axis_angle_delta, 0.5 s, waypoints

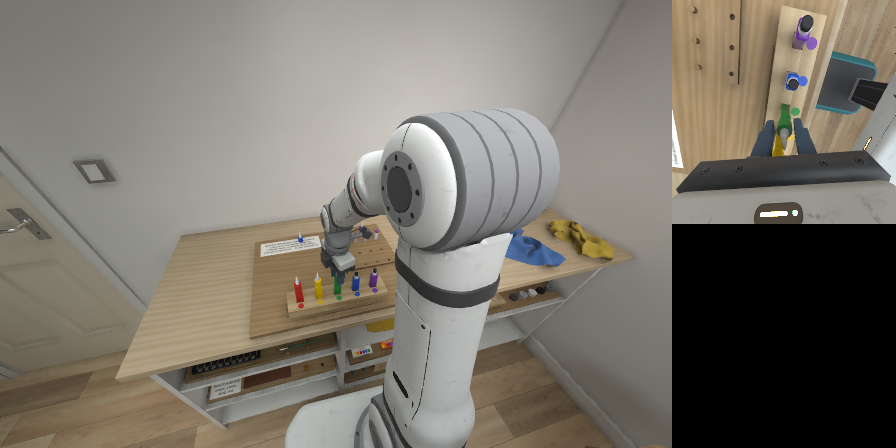R 434 41 136, 1 0 -100, -95 -30 -1, 27. Base. Camera 8 133 679, 77 -16 -62, -20 -98 0

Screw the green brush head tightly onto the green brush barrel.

position: 0.0 -0.1 0.1; rotation: 0.00 0.00 1.00 68.1
base: 0.0 0.0 0.0
